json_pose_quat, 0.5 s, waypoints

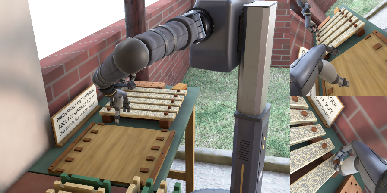R 588 -96 63, 1 0 -100, 71 71 0, 9, tips 15 35 124, 24 57 125, 7 60 125, -10 43 56, -22 42 51. L 320 312 120, 0 0 -100, -28 96 -1, 90, tips 15 6 124, 24 -99 126, 7 -99 125, -10 -40 66, -21 -39 60. Base. Camera -424 1211 691, 52 -76 -39, -83 -55 -5
{"right": {"position": [0.588, -0.096, 0.063], "rotation": [0.003, 0.383, 0.924, 0.001], "gripper": 0.009, "thumb": [0.015, 0.035, 0.124], "index": [0.024, 0.057, 0.125], "middle": [0.007, 0.060, 0.125], "ring": [-0.010, 0.043, 0.056], "little": [-0.022, 0.042, 0.051]}, "left": {"position": [0.320, 0.312, 0.120], "rotation": [0.002, -0.142, 0.990, -0.002], "gripper": 0.090, "thumb": [0.015, 0.006, 0.124], "index": [0.024, -0.099, 0.126], "middle": [0.007, -0.099, 0.125], "ring": [-0.010, -0.040, 0.066], "little": [-0.021, -0.039, 0.060]}, "base": [0.000, 0.000, 0.000]}

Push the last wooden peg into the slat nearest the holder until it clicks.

{"right": {"position": [0.589, -0.096, 0.071], "rotation": [0.001, 0.384, 0.924, 0.000], "gripper": 0.019, "thumb": [0.015, 0.028, 0.125], "index": [0.025, 0.064, 0.126], "middle": [0.007, 0.066, 0.125], "ring": [-0.010, 0.043, 0.057], "little": [-0.021, 0.041, 0.051]}, "left": {"little": [-0.021, -0.040, 0.059]}}
